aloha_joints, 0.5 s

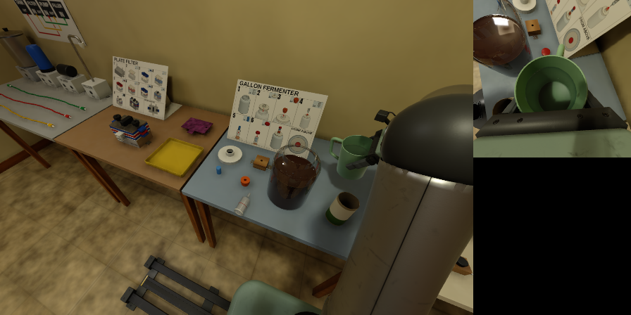R joints -22 24 -47 101 53 70 -125, 565 -19 204, 23 46 -86, 97 -21 15, 91. Torso joints 397. Base. Camera 7 181 649, 64 27 -72, 39 -92 0
[-0.385, 0.421, -0.819, 1.757, 0.923, 1.221, -2.177, 0.83, 0.397, 0.000, 0.000, 0.000]

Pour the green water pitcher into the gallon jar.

[-0.821, 0.040, -0.886, 1.896, 0.434, 0.880, -1.611, 0.74, 0.397, 0.000, 0.000, 0.000]
